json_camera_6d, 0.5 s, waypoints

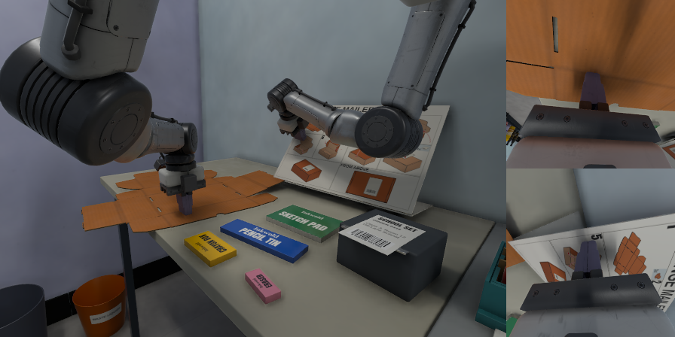R 158 -112 877, 40 59 70, 59 -75 29, 0. L -168 98 640, 2 96 26, 79 -18 58, 0. Base. Camera 260, 1 -97 -23
{"right": {"position": [0.158, -0.112, 0.877], "rotation": [-0.702, -0.299, 0.646, 0.591, -0.751, 0.294], "gripper": 0.000}, "left": {"position": [-0.168, 0.098, 0.640], "rotation": [-0.608, -0.198, 0.769, 0.794, -0.175, 0.582], "gripper": 0.000}, "base": [0.000, 0.000, 0.000]}

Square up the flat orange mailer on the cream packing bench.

{"right": {"position": [0.171, -0.101, 0.881], "rotation": [-0.703, -0.292, 0.648, 0.588, -0.751, 0.300], "gripper": 0.005}, "left": {"position": [-0.183, 0.121, 0.619], "rotation": [-0.607, -0.198, 0.769, 0.794, -0.135, 0.592], "gripper": 0.005}, "base": [0.000, 0.000, 0.000]}
